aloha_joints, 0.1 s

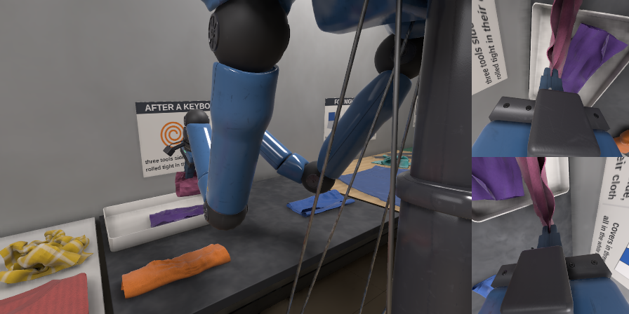R joints -27 24 105 -14 -102 -69, 598 -15 154, 50 -1 -86, 86 -1 50, 4. L joints -11 20 113 -5 -103 -82, 598 137 156, 50 -1 -87, -87 1 -50, 3. Torso joints 627. Base. Camera -242 438 388, 84 -50 -20, -52 -85 -4
[-0.187, 0.341, 1.978, -0.089, -1.802, -1.435, 0.03, -0.466, 0.427, 1.826, -0.246, -1.773, -1.200, 0.04, 0.627, 0.000, 0.000, 0.000]

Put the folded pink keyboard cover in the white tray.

[-0.097, 0.333, 1.982, -0.051, -1.794, -1.508, 0.05, -0.535, 0.473, 1.739, -0.275, -1.745, -1.135, 0.05, 0.627, 0.000, 0.000, 0.000]
